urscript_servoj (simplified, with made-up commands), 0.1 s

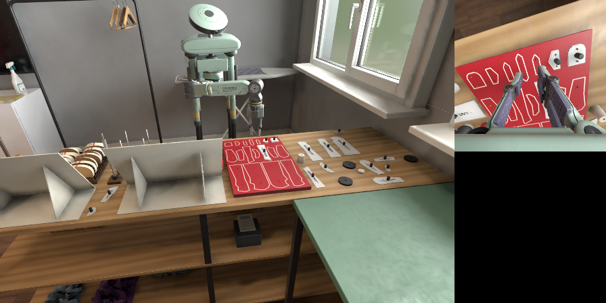R joints 27 101 -84 94 -78 95 -98, 719 193 82, 0 0 -100, 23 97 0, 28. Torso joints 554. Base. Camera 1950 -53 666, -87 6 -49, 9 100 -4
servoj([0.4690, 1.7694, -1.4599, 1.6455, -1.3649, 1.6608, -1.7098])
rq_move(195)
set_torso([0.554])
set_base([0.000, 0.000, 0.0000])

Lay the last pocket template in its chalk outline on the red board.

servoj([0.6060, 1.7736, -1.4531, 1.7014, -1.3545, 1.6587, -1.5979])
set_base([0.000, 0.000, 0.0001])
